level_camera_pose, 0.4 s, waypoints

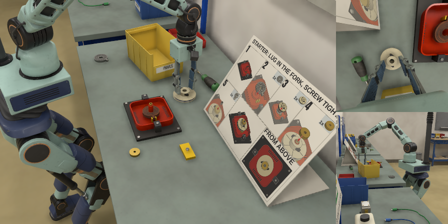R 62 683 991, 0 100 0, -86 0 -52, 49. Base. Camera 729, 0 63 78, 100 0 0
R515671498500600500414500448049 B500500500

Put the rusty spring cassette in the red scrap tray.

R507662488500600500415500448069
